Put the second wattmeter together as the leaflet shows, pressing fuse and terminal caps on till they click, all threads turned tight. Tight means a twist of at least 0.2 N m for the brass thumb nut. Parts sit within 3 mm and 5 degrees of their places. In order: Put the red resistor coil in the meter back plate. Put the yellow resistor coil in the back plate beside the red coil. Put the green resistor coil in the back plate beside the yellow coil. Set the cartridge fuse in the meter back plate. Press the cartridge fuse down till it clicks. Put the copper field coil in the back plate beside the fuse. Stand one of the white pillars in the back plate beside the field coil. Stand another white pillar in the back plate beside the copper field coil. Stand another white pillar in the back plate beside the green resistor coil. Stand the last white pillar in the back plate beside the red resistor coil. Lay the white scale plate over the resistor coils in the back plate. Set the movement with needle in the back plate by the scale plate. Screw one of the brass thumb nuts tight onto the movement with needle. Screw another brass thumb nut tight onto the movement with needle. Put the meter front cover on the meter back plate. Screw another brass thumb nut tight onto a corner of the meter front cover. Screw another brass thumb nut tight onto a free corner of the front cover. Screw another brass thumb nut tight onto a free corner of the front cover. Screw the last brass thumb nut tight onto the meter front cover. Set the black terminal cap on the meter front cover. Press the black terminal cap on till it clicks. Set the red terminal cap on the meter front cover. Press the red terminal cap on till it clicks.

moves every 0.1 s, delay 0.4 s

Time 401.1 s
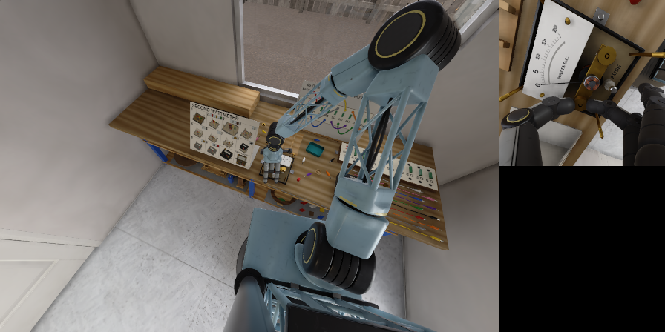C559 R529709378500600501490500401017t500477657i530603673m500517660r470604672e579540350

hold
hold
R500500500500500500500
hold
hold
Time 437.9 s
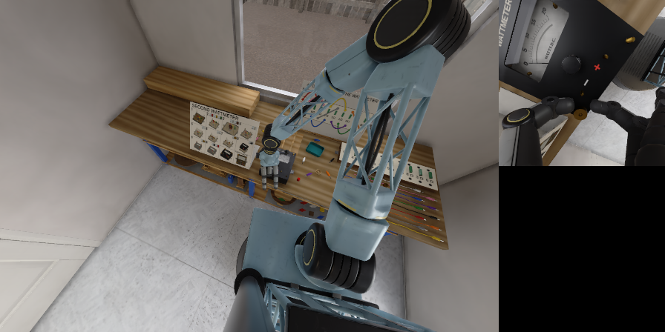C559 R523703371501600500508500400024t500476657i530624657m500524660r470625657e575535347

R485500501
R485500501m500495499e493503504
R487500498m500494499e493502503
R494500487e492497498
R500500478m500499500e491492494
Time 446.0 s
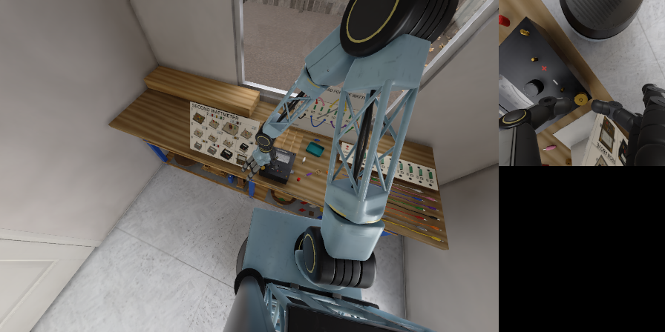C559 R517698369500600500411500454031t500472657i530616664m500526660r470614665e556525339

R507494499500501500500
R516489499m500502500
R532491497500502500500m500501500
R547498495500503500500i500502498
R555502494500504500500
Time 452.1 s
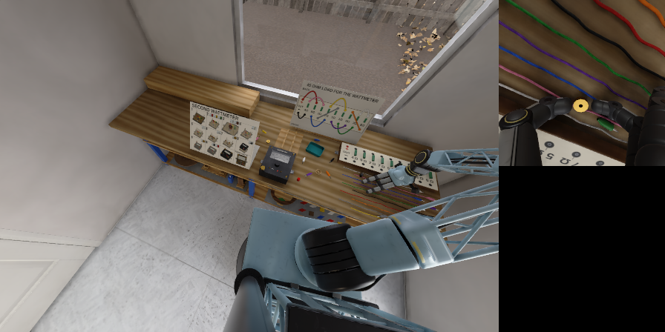C559 R695721347499600500400499491024t500475657i530622659m500522660r470625657e660562285

Rt500500499i500500499m500496498r500498502
Rt500502498i500496503m500493496r500494505
Ri500493506m500493497r500491508
Rt500504499i500493505m500493498r500492507
Ri500493505r500492506
R500500500t500505499i500493505r500492506
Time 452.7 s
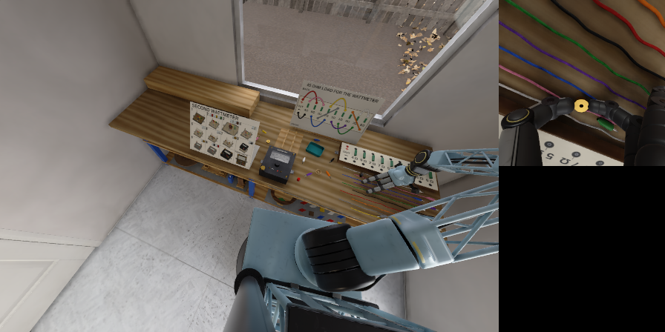C559 R695721347498600500400498491020t500476657i530618663m500519659r470622659e660562285

R499493500i500492505m500493497r500493505
R497483500t500505498i500492505m500492497
R486474501500496499500t500505498i500493504
R470469501500492499500i500493504r500498501
R457473502500489499500i500493504r500498501
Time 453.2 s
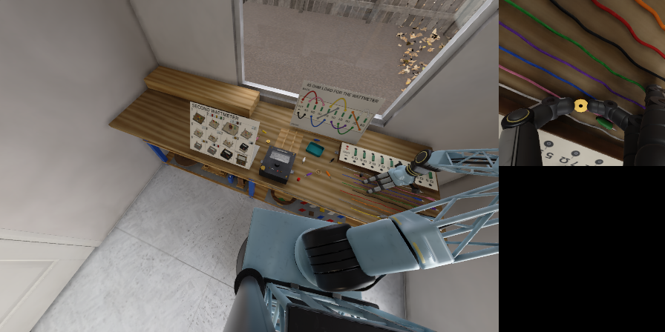C559 R695720347497600500400497491018t500477657i530611668m500518660r470611668e660562284

R450481502500487499500
R446489503499485500500i500496502r500496502
R445492503499485501500
R445494503500485501500i500497501r500496502
R445494502500485500500i500497501r500496502
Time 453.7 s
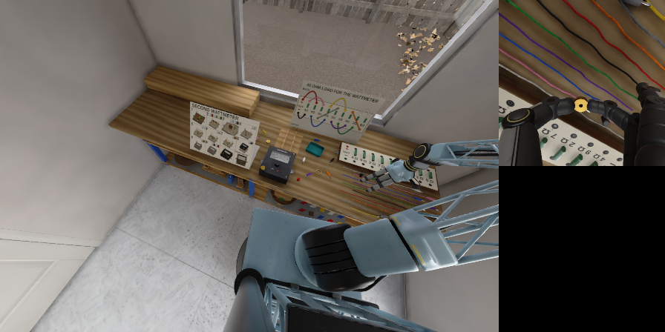C559 R679707348500600500403500477018t500477658i530601674m500518660r470606671e651547284

R445494502500485500500
R444494503500485501500i500498501r500496502
R445495502500485501500e483488512
R445495503500485500500
R445495502500486500500r500498501
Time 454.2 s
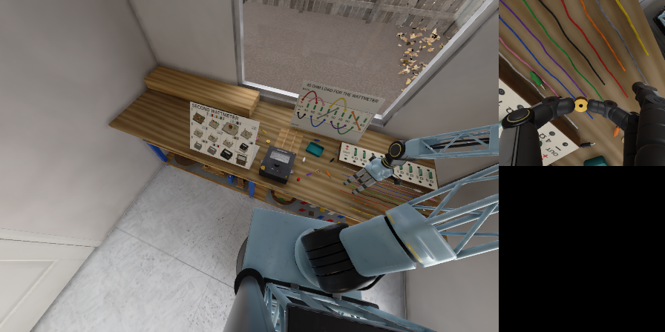C559 R650704349501600499413500451018t500477658i530596676m500518660r470601674e639536291

R445494503500486501500
R445494502499485501500
R445494502499485501500
R444495502500485500500
R445495502500485500500
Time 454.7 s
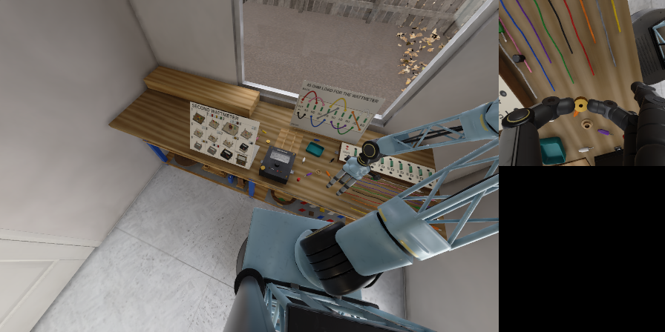C559 R619701351500600500431500428018t500477658i530595676m500518660r470597676e627529300

R445495503500485501500
R445494503500485501500e478495515
R445494502500485501500
R445494502500485500500
R445495502500486500500
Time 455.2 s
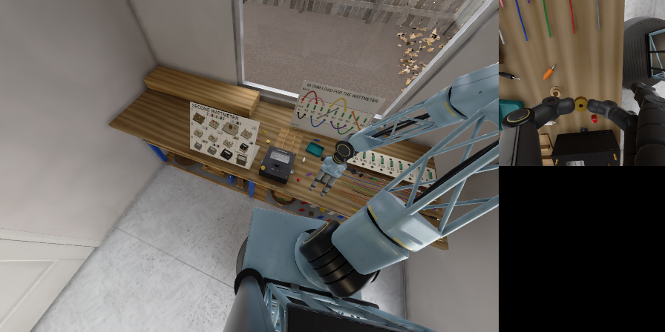C559 R593698353501600500450500413018t500477658i530595676m500518660r470597676e613524311

R445495503500486501500
R447496502500486501500
R451497501500486501500
R462502501500490501500
R476509501500494501500
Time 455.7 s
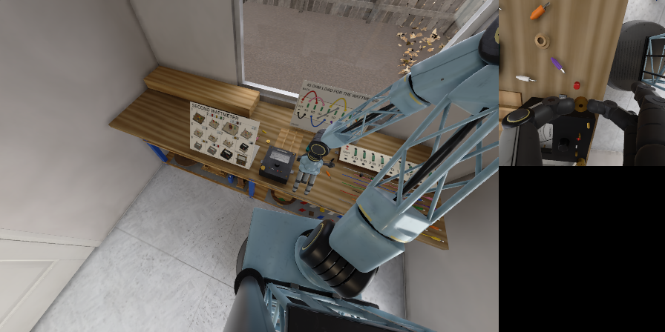C559 R565695354501600500475500403018t500477658i530595676m500518660r470597676e598521320

R489510501500497501500e496509514
R496505500e501505506
Re502501500
hold
hold
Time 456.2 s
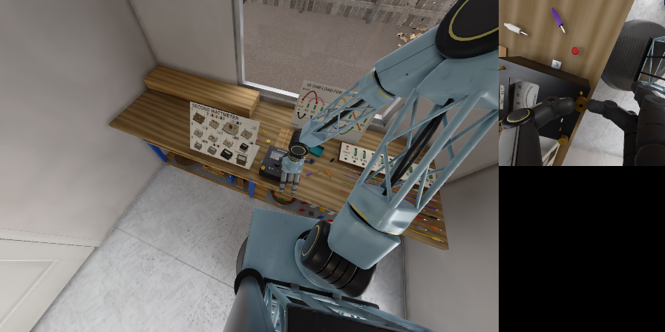C559 R548697355501600500491500400018t500477658i530595676m500518660r470597676e590524329

hold
hold
R501501500
R502503500
R503504500
R502505500
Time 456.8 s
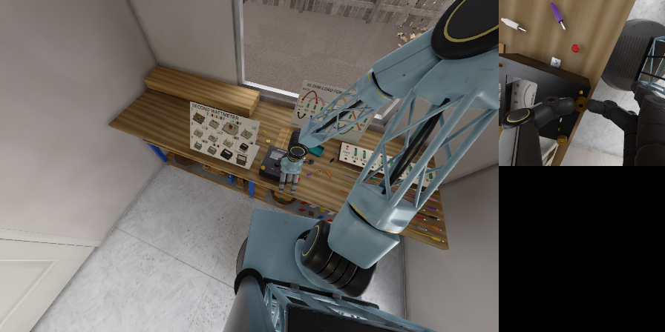C559 R548697355500600500490500400018t500477658i530595676m500518660r470597676e590524329

R502505500
R502504500
R502504500
R501505500
R500506500
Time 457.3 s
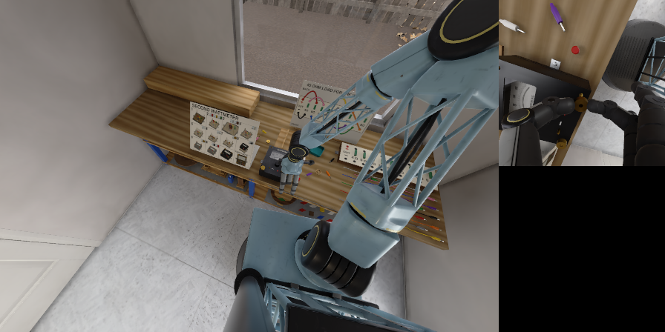C559 R549700355500600500490500400018t500477658i530595676m500518660r470597676e590526331

R500505500
R500505500
R500505500
R500506500
R500505500
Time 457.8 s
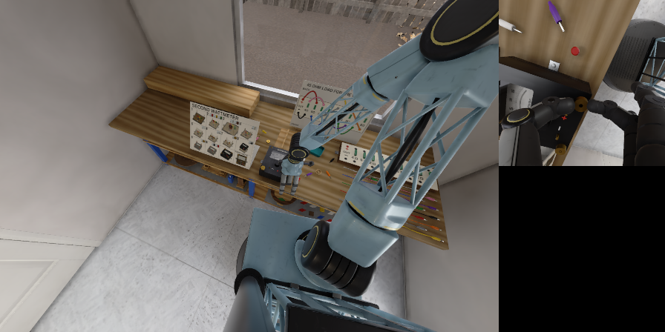C559 R549702355500600500490500400018t500477658i530595676m500518660r470597676e590527333

R500499500
hold
hold
hold
hold
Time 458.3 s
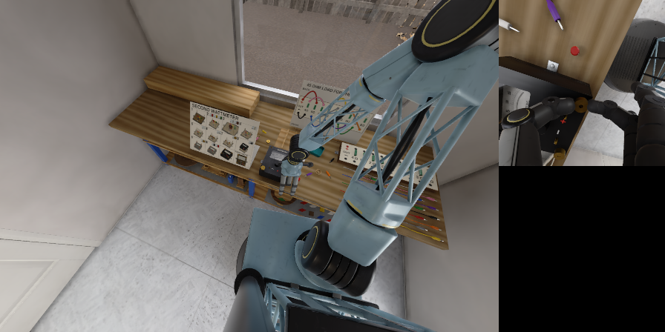C559 R549704355500600500491500400018t500477657i530595676m500518660r470597676e589528335

hold
R500500500500517500500
R500500500500534500500m500493497r500499500
R500500500500542500500t500504499
R500500500500542500500m500494497r500499500
R500500500500542500500r500498500
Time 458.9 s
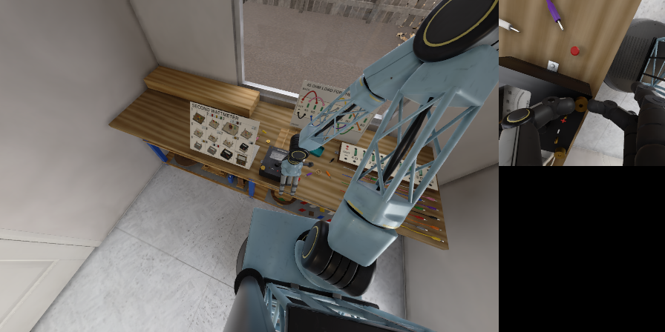C559 R549704355500600500489500401018t500477657i530595676m500518660r470597676e588528335

R500500500500542500500t500503499m500495498r500499500e484496501
R500500500500542500500t500501499m500498499
R500500500499537500500t500499500m500500501r500502500
R500500500499513500500m500501500
R501500500500488500500t500499500
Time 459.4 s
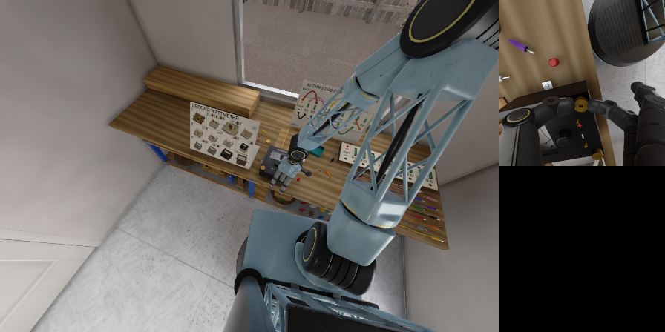C559 R549704355500600500424500435018t500477658i530595676m500518660r470594676e579525335

R501501499501474500500t500499500
R500500500500472500500t500497500m500502500
R504500503500482500500t500496500m500503499
R508499507500493500500
R503500510t500499500
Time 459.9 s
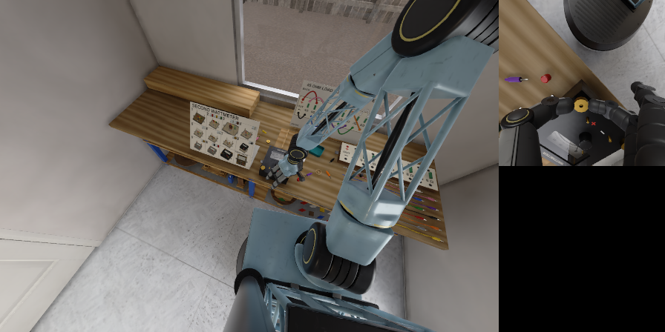C559 R549704355500600500410500456022t500475658i530595676m500521661r470596676e577525335

R497500512t500501500
R494500512m500494498
R491500509m500493498
R486500499m500493498
R483500488i500505497m500498499r500505497
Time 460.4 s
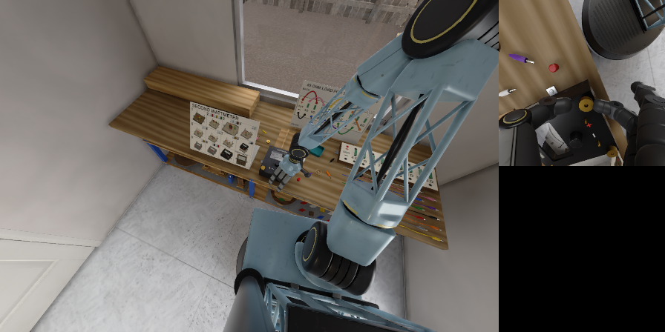C559 R550704359500600500422500437033t500472658i530595676m500528661r470596676e583527335

R490500485i500517491m500501500r500515491
R500499487i500520488m500502501r500517490
R508500489i500516490m500502501r500516490
R510500488i500511492r500512492
R509500486t500504499
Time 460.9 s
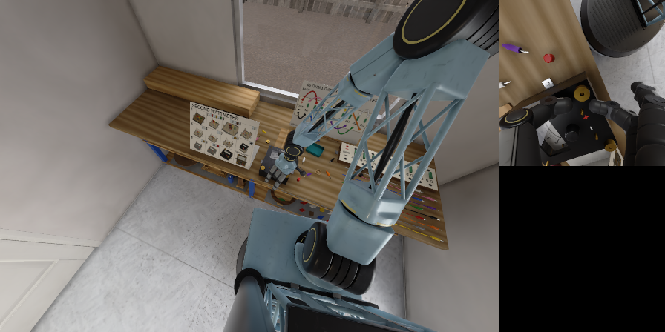C559 R544704358500600500422500437025t500473658i530597675m500522659r470599675e577526337

R508501485t500507499
R507501485t500508498
R508500490t500509498
R514499501t500508497
R518500511
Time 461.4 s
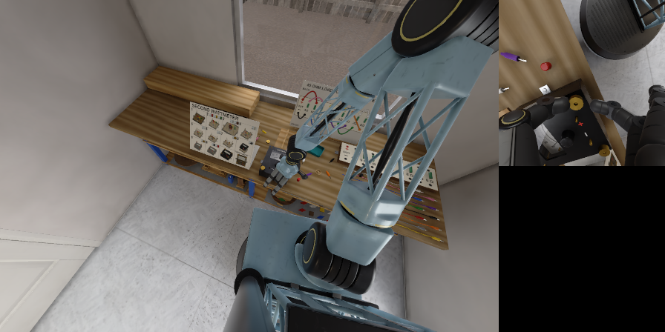C559 R548704353500600500422500437032t500468659i530619662m500524660r470620661e576524334

R511500515t500499500i500502498r500502498
R499500513t500497501i500504497r500503497
R491500511i500504496
R489500510r500503497
R491500512m500498499
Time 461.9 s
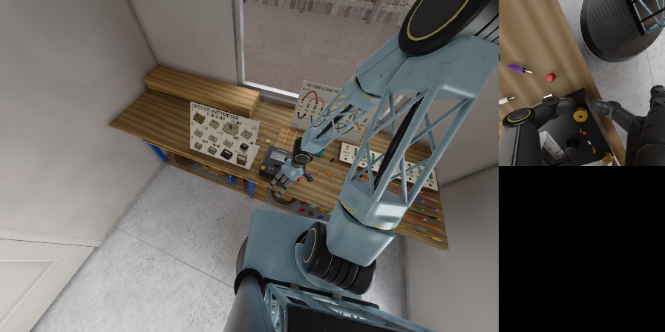C559 R554704353500600500422500437023t500477657i530620661m500524660r470620661e581524333

R492500513t500499500m500496498r500501499
R493500513m500494498
R491500510
R486500499m500494498
R482500488m500498499
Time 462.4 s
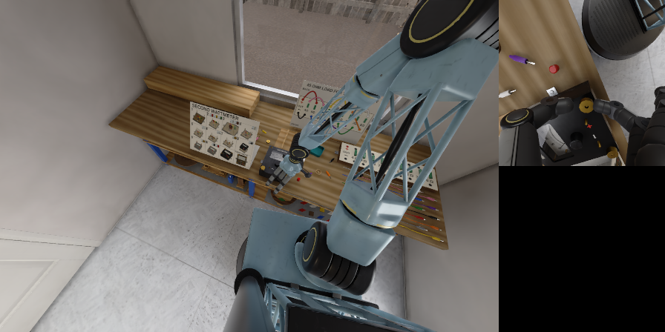C559 R551704358500600500422500437031t500474658i530623658m500528662r470624657e582526335

R490499484i500501500m500501500e485495498
R501499487m500502501e495496496
R509500489
R511501488
R509501486t500504499
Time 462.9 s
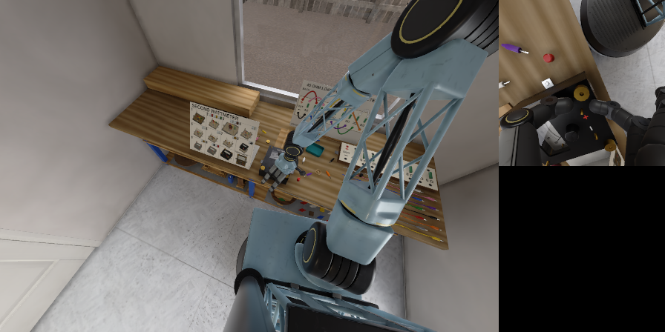C559 R544704358500600500422500437025t500474658i530624657m500522659r470624657e576526337

R508501485t500506498
R507500485t500508498
R508499490
R513500501t500508498
R518500511
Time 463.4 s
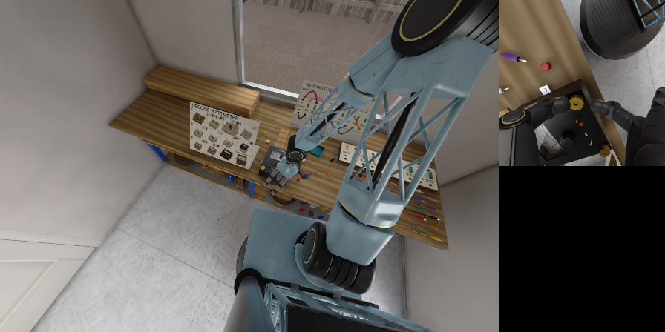C559 R548704353500600500422500437032t500468659i530625657m500524660r470624657e576524334

R511500515t500499500r500501500
R500500512
R491500510t500497501
R489500510
R491500513t500499500
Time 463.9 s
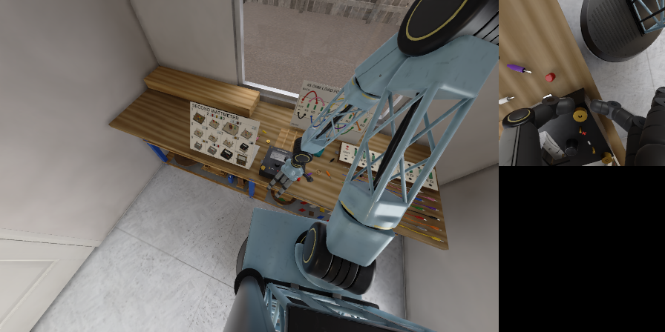C559 R554704352500600500422500438023t500477657i530625657m500524660r470624657e581524333

R492500514m500496499
R493500513
R493500510m500494497
R495500506m500494497
Rm500498499
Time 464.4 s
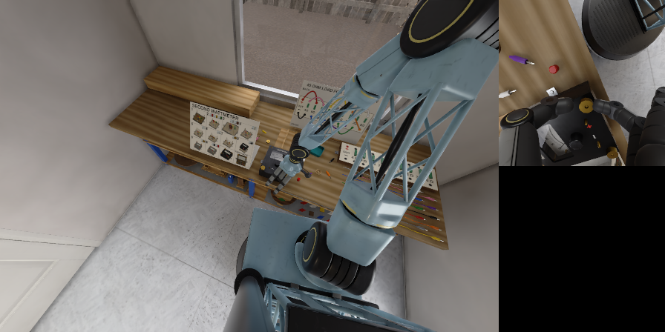C559 R551704358500600500422500437031t500474658i530625657m500529662r470625657e581526335

Rm500501501
hold
R499500499
R491500493
R485500486
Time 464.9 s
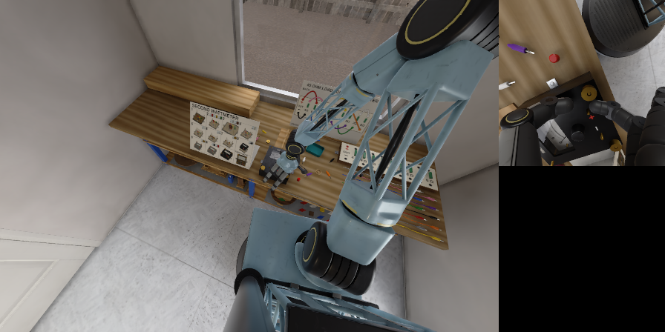C559 R548704361500600500422500437025t500474658i530625657m500523660r470625657e581527336

R489500485
R501499487
R509500489
R511500487
R509500486t500504499
R507501485t500506498
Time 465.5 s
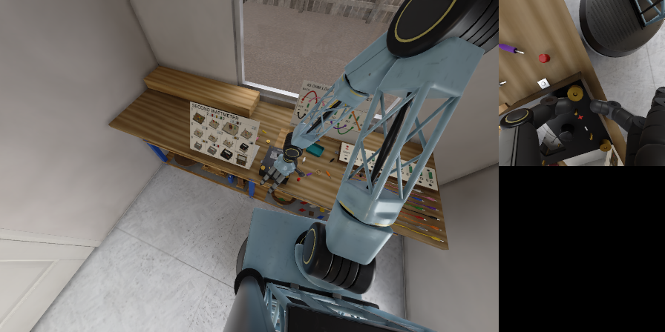C559 R544704357500600500422501437027t500473658i530625657m500524660r470625657e575525336

R507501486t500508498
R508500489t500509498
R514500500t500508498
R518500511
R511500516t500499500
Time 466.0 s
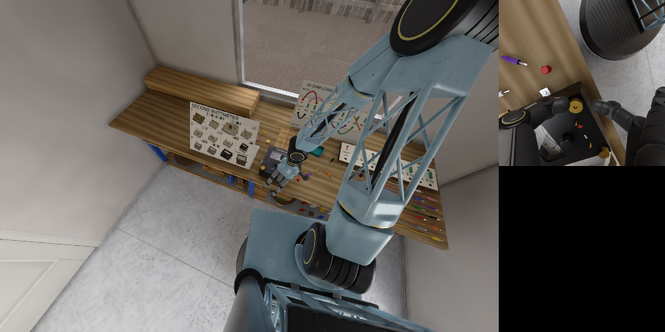C559 R549704351500600500422500437031t500469659i530625657m500524660r470625657e574523334

R499500513
R491500510t500497501
R490500510
R491500513
R492500514t500499500m500496499
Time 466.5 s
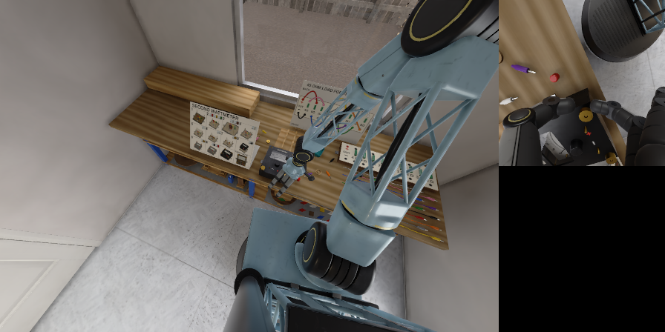C559 R554704354500600500422500437024t500477657i530625657m500524660r470625657e580525334

R493500513m500494498
R491500509
R486500499m500494498
R482500488m500498499
R490499485m500501500
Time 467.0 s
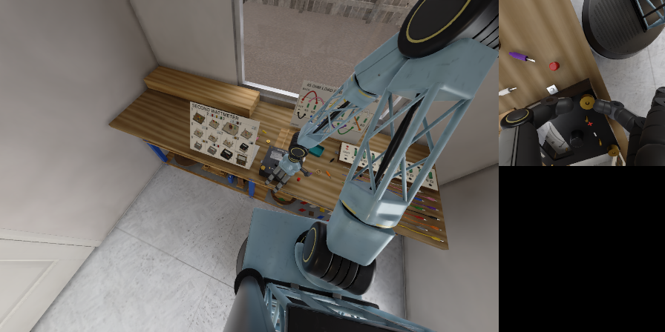C559 R550704359500600500422500437030t500474658i530625657m500528661r470625657e581526336

R501499487
R509500489e501497496
R511501488e503498496
R509501486t500504499e499497496
R507501485e495496496
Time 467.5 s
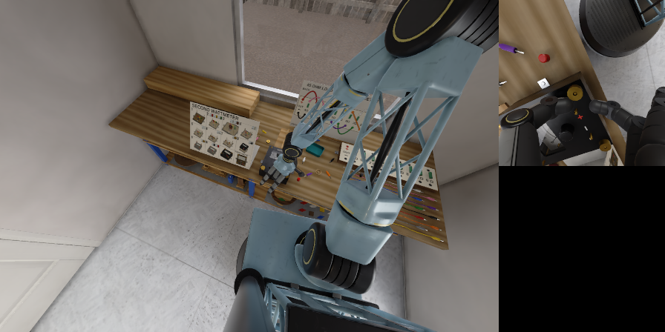C559 R544704357500600500422500437026t500473658i530625657m500523659r470625657e575525336

R506500486t500507498
R508500489t500508497
R514500500t500508497
R518500511
R511500515t500500501
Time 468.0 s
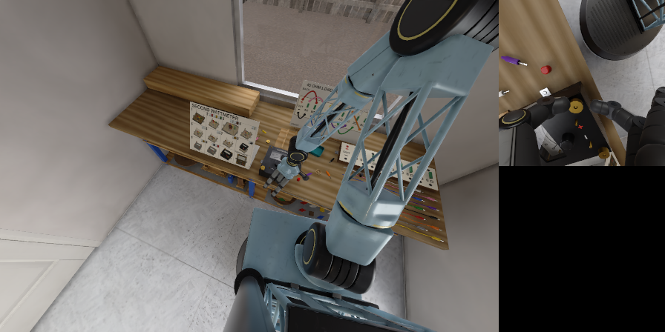C559 R549704351500600500422500437031t500469659i530625657m500524660r470625657e574523334

R499500513t500497501
R491500511
R490500510
R491500512m500498500
R492500514
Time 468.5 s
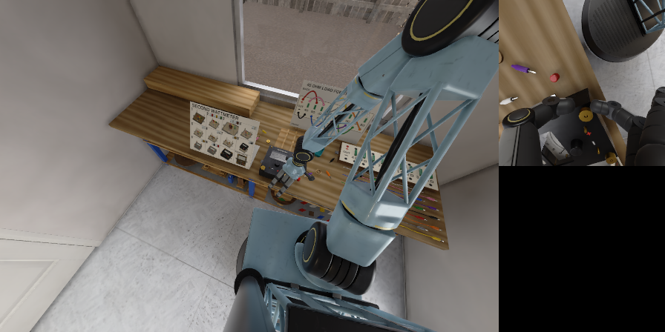C559 R554704354500600500422500437024t500477657i530625657m500524660r470625657e580524333

R493500513m500494499
R492500509
R486500499m500494498
R482500488m500498499
R489500485m500501500
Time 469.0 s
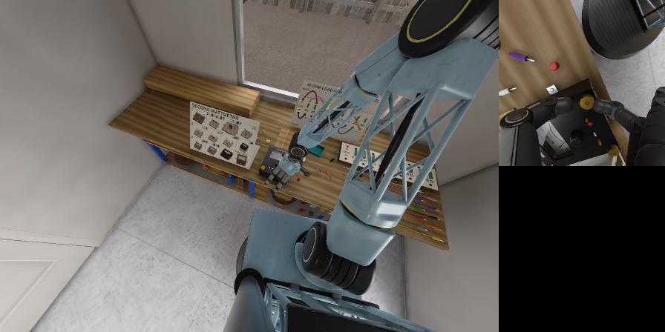C559 R549704360500600500422500437030t500474657i530625657m500527661r470625657e581526335

R501500487
R509500489
R511500488
R509500486
R508501485t500506499
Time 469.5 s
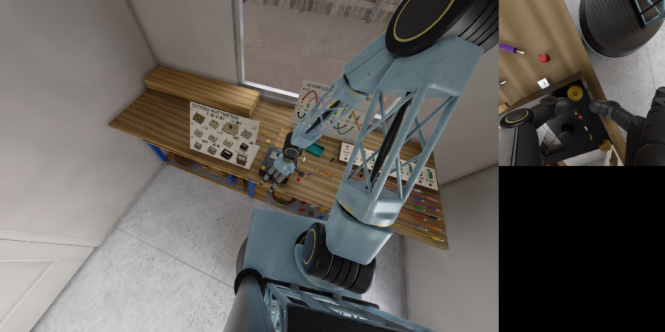C559 R544704356500600500422500437027t500472658i530625657m500523660r470625657e574525336

R507501485t500507499
R508500489t500508498
R513500501t500507498
R518500512
R512500515t500499500
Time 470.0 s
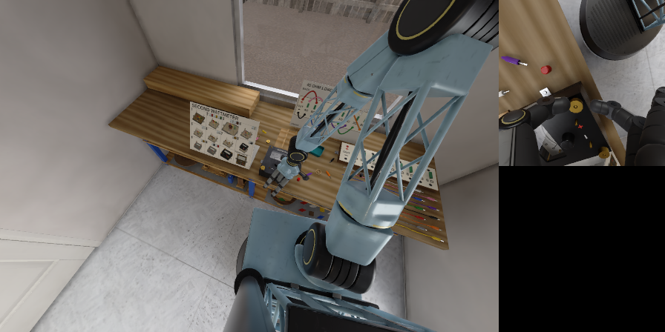C559 R549704351500600500422500437030t500470659i530625657m500523660r470625657e573523334

R499500512
R491500510t500497501
R489500511
R491500513
R492500514
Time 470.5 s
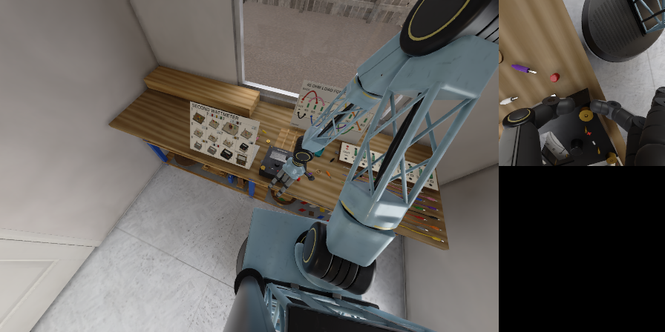C559 R554704354500600500422500437024t500476657i530625657m500524660r470625657e579524333

R493500513m500494498
R493500510
R495500506m500494498
Rm500498499
Rm500501500
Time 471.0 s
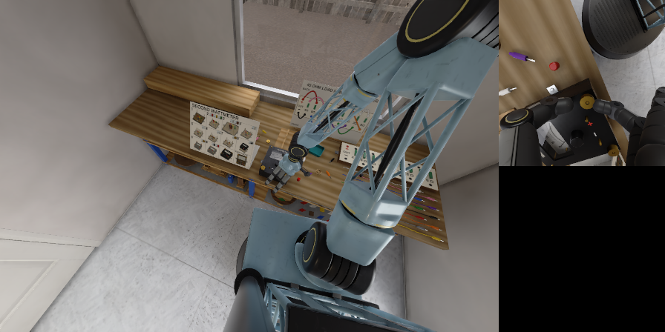C559 R549703360500600500422500437030t500474658i530625657m500527661r470625657e580526335

R500500500
hold
hold
R491500492
R484500485
R489500484
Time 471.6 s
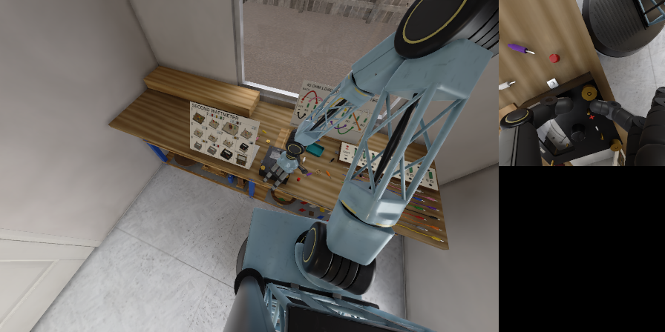C559 R548704361500600500422500437027t500474658i530625657m500524659r470625657e580526336

R501499488
R509500490
R511500488
R509500486
R508501485t500506498
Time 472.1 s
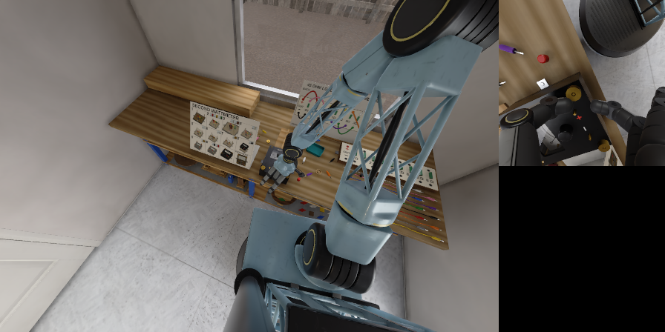C559 R544703356500600500422500437028t500472659i530625657m500524660r470625657e573524336

R507501485t500507498e496497498
R508501489t500508498
R514500501t500507498
R518500512
R511500515t500499500
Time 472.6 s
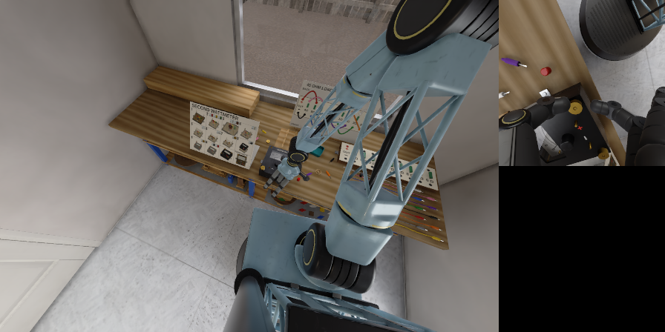C559 R549704351500600500422500437030t500471659i530625657m500524660r470625657e573523334

R499500512
R491500510t500497501
R490500510
R491500513m500498500
R492500514m500496500
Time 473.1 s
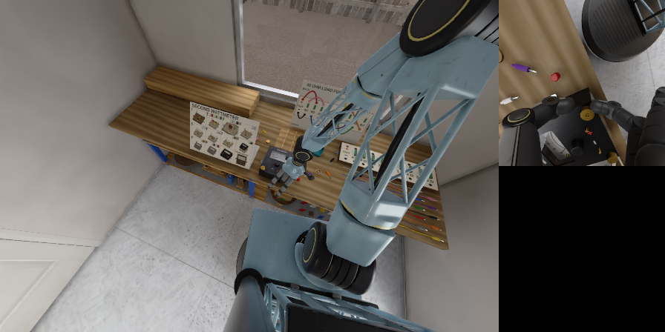C559 R554704354500600500422500437026t500475657i530625657m500525660r470625657e579524334

R493500513
R492500510m500493498
R486500499
R482500488m500498499
R489499485m500501500
